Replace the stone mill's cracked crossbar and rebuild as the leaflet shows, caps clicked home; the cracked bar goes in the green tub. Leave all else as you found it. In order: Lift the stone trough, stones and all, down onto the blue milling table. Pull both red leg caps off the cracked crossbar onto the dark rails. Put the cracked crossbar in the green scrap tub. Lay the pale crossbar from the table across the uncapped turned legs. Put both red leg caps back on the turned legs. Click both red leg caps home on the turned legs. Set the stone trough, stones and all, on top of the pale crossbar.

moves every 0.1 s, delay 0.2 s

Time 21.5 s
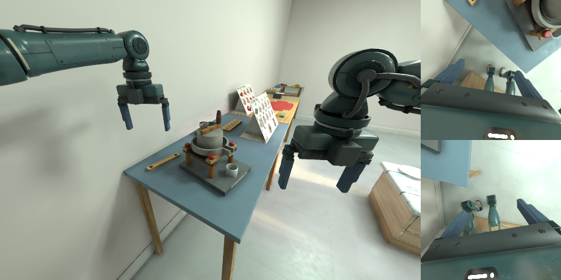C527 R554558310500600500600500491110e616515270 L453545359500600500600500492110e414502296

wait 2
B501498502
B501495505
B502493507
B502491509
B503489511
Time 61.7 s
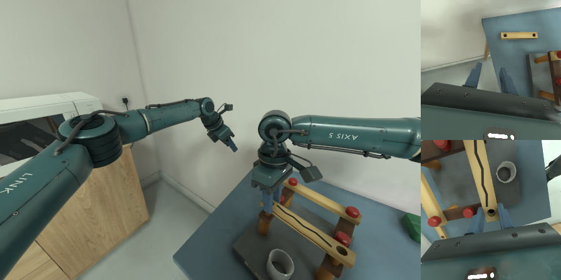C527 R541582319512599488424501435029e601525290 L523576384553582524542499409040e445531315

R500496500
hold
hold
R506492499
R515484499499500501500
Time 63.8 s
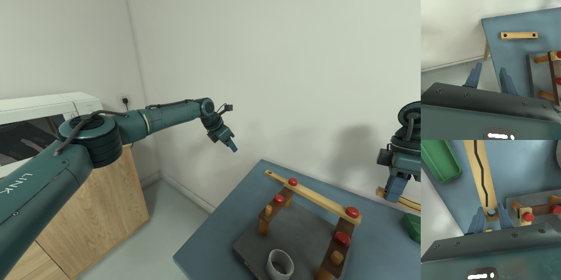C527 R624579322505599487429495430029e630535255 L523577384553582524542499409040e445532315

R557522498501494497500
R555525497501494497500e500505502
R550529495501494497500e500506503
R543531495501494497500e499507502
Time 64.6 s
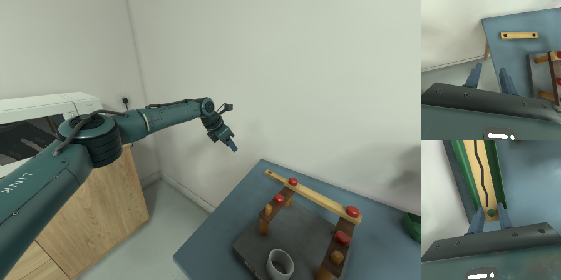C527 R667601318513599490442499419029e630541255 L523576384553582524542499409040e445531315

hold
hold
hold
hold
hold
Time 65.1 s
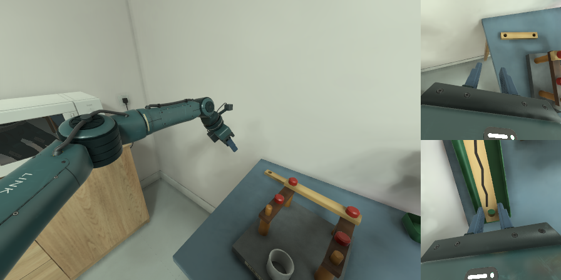C527 R667603318515598490443500418029e630541255 L523576384553582524542499409040e445531315

Re499493502
hold
Re499491503
Re498488503
hold
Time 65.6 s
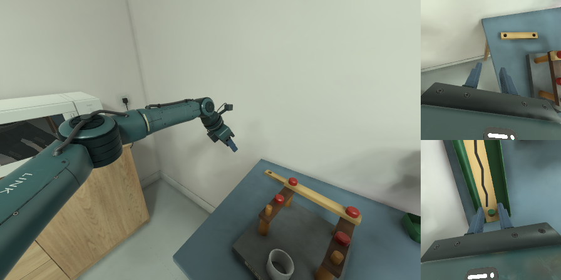C527 R667603318514598490443500418029e630539255 L523576384553582524542499409040e445531315

Re498490504
hold
hold
hold
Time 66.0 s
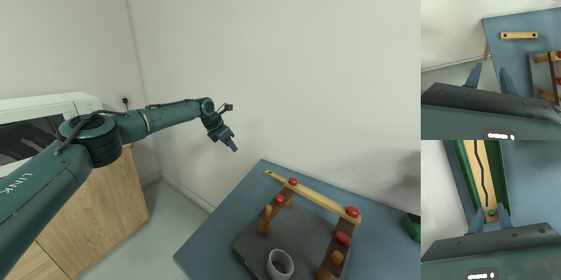C527 R667603318515598490443500418029e629534256 L523576384553582524542499409040e445531315

R503508498500500501500
R505516498e501512502
R504522499e501516501
R502524499
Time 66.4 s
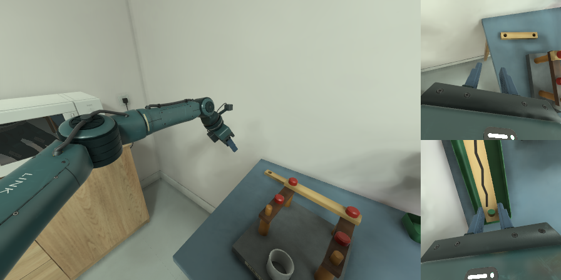C527 R668607318513599490443500418029e629537257 L523576384553582524542499409040e445531315

R500520500
R500514500
R500507500
R500502500
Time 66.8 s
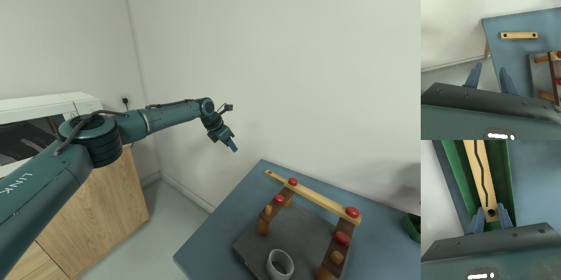C527 R669615318513599490443500418029e629541258 L523576384553582524542499409040e445532315

hold
hold
R500500500500501500510
R500500500500501500509
hold
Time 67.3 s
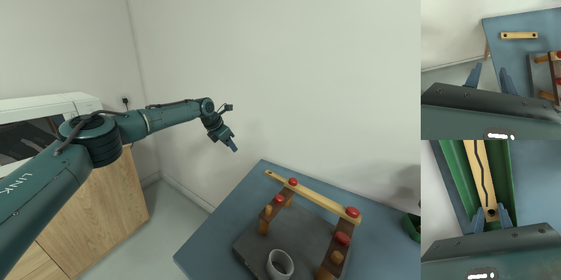C527 R669616318514599490443500418029e629541258 L523576384553582524542499409040e445532315

hold
R500498500
R500489500
R500478500
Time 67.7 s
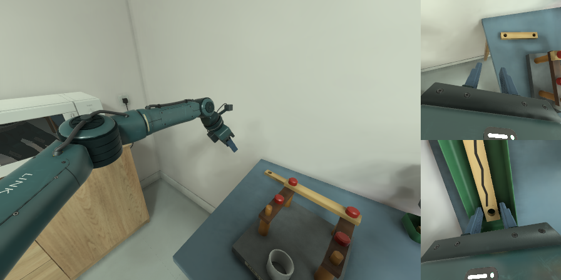C527 R669616318513599490442500419038e629541258 L523576384553582524542499409040e445532315

R499467500501500501500
R496463502501500502507
R484470510502501503500
R471481520504503505500
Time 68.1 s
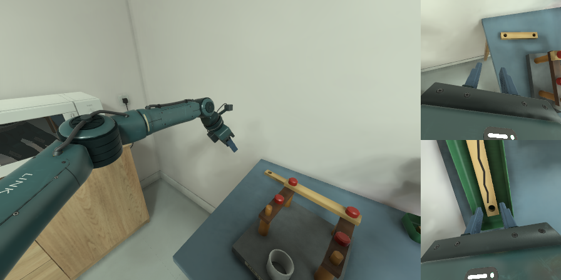C527 R669607318513599491442500419038e630539256 L523576384553582524542499409040e445532315

R459492529506504506500
R452500534506504507500
R447504536506504508500
R448505535507504508500
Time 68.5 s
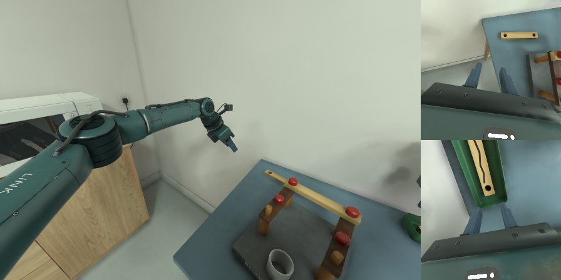C527 R655598327505600498438502421045e628536259 L523576384553582524542499409040e445532315

R448505535507504507500e491497518
R448504536507504507500
R449501536507504507500
R447501536507504508500
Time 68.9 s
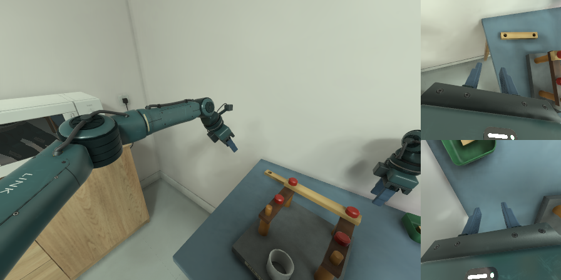C527 R635600341496600506434502425045e626535264 L523576384552582524542499409040e445531315

R447500536507504508500
R448499536507504508500
R449498535507504507500
R449498535507504507500
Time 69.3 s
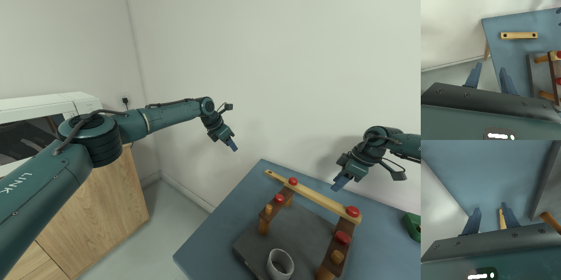C527 R610600358485597518429502430045e619536275 L523576384553582524542499409040e445531314

R452503534507504508500
R458508530506504507500
R472514520505503505500
R485516511503502503500
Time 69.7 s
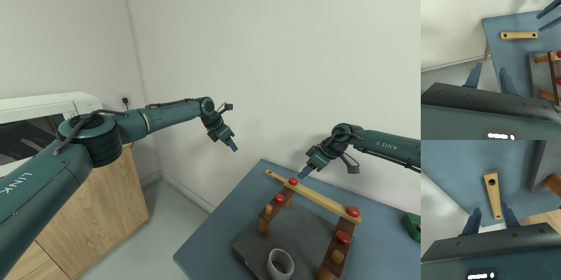C527 R590601373476593528425500434045e611539285 L523576384553582524542499409040e445531315

R496511504
hold
R500501500501500500500
hold
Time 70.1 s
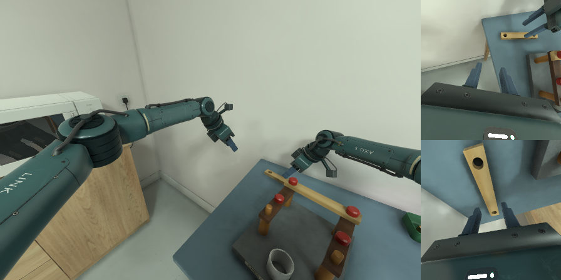C527 R583606377473591532423500436045e609542287 L523576384553582524542499409040e445531314

hold
hold
hold
R501507499e499499502
R502515499
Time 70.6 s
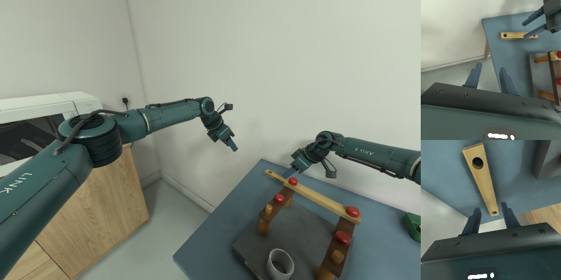C527 R583606377473591533423500436045e609542286 L523576384553582524542499409040e445531315

R502519499
R501518500
R500515500
R500513500
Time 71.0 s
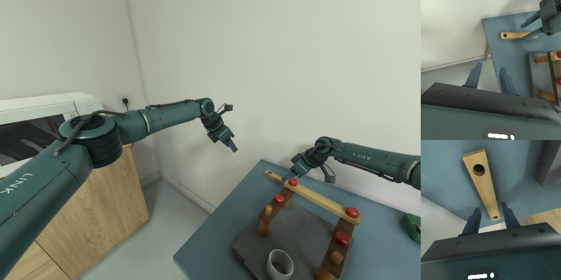C527 R584613377473591533423500436045e608545287 L523577384553582524542499409040e445532315

R500508500
hold
hold
R500500500500500500460
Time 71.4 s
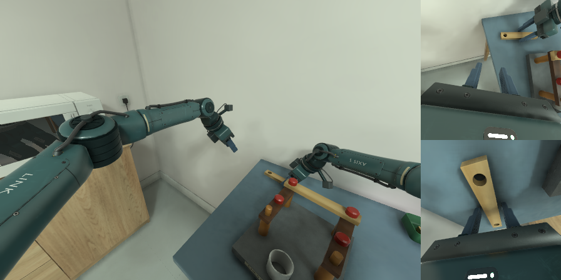C527 R584617377473591533423500436045e608547287 L523577384553582524542499409040e445532315

R500500500500500500460
R500500500500500500460
hold
hold
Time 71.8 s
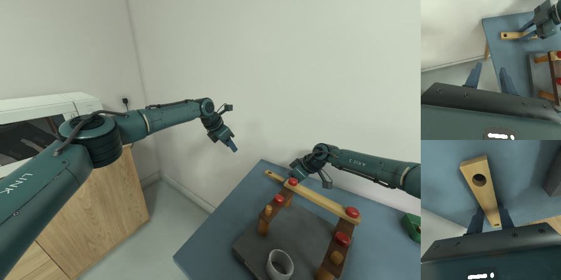C527 R584617377473591533423500436030e608547287 L523577384553582524542499409040e445532315

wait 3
R500489500
R500477500
R500471500
R500476499
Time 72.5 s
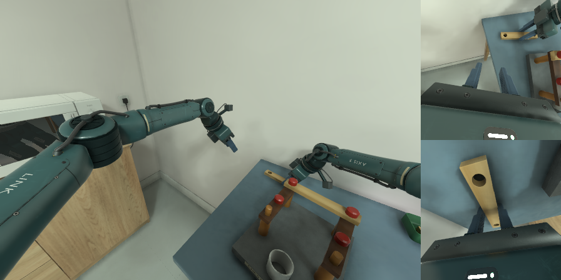C527 R584614377473591533423500436029e609544287 L523577384553582524542499409040e445532314

R500486500
R500495500
hold
hold
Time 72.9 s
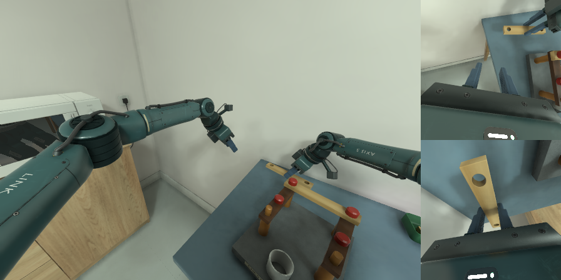C527 R584606377473591533423500436029e609541286 L523577384553582524542499409040e445532315

R498490499500499500500 L500497500
R494479497499498500500 L500494500
R486467493499497500500 L500491500
R477462488499496499500 L500490500
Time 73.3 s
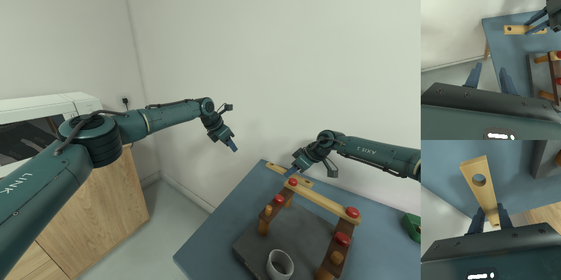C527 R583602376473591532424500435029e610539286 L523575384553582524542499409040e445531314

R470459482499495498500 L500491499
R467460478498494498500 L500494499
R466463475498493499500e500476493 L500497500
R464465473498493500500
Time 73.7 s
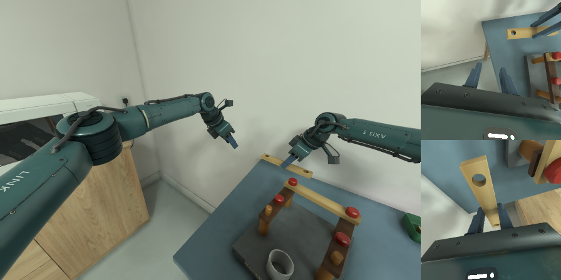C527 R571585370473592529429501430029e611530283 L523572384553582524542499409040e445530314

R460469471499493500500
R458474472500492501500
R455485476501492502500
R455495483502493503500
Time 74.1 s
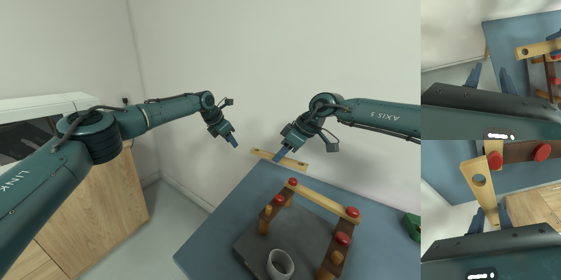C527 R555571358470592525437500423029e611522280 L523571384553582524542499409040e446529314

R463504491502494503500
R475507498501496502500
R488505501
R496501501
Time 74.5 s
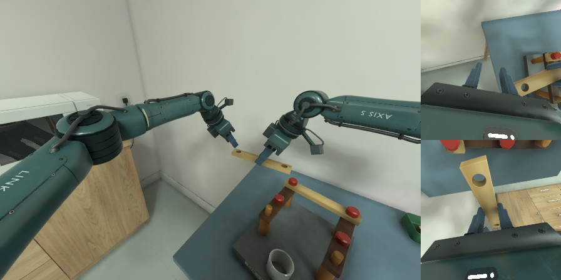C527 R539572353465590524443500418029e608521283 L523571384553582524542499409040e446529314

hold
hold
B496500497
B485501487
B470501474
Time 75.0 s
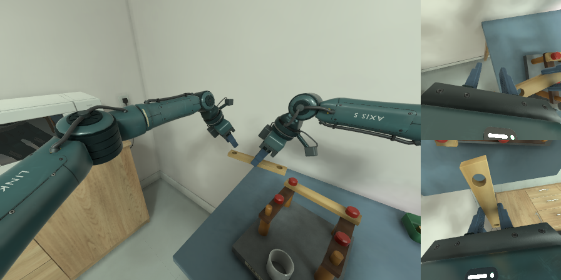C527 R538572354464590524444500417029e607521283 L523571384553582524542499409040e446529314

B456502462
R501498498501500501500 B447503455
B442504450
B441504449
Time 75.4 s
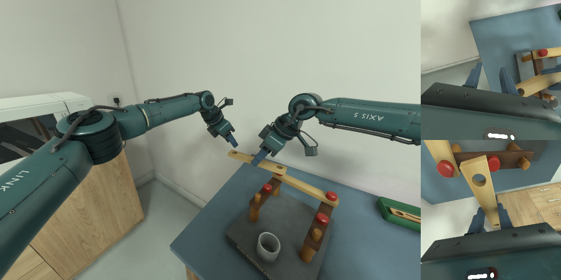C527 R538572354464590524444500417029e608522278 L523571384553582523542499409040e447529312

B446504453
B456503462
R499501501 B470502473
B485501487
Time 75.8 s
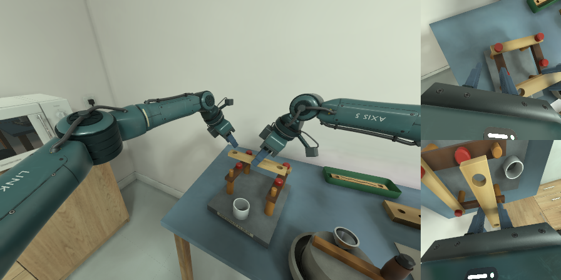C527 R538572354464590525444500417029e608522280 L523571385552582524542500409040e446529313

hold
hold
hold
hold
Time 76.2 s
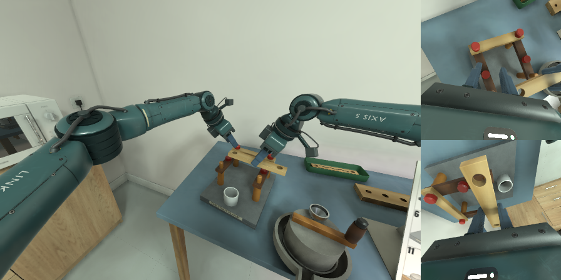C527 R538572354464590525444500417029e608522283 L523571384552582524542500409040e446529314

hold
hold
R495498500 L492497500498496502500
R488497500 L483493501496491504500
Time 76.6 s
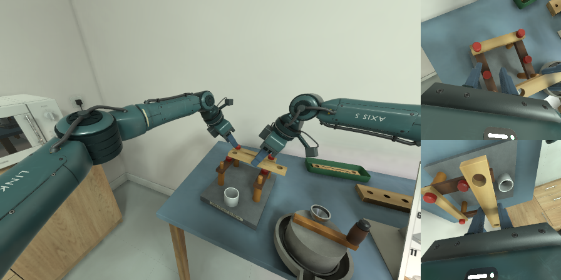C527 R538572354464590525444500417029e607522283 L523571384553582524542499409040e446529314

R475503500 L472489502495487507500
R466512500500499499500 L465488501494485508500
R471517500 L469488501494486507500
R482515501 L478492501495490505500
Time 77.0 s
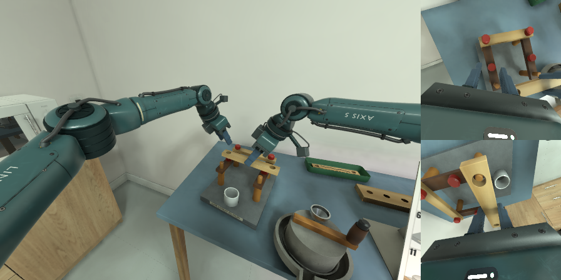C527 R531573354464590525444500417029e604521286 L515568385543587526554498416040e443526313

R492509500 L491496500497495503500
L497499500
hold
hold
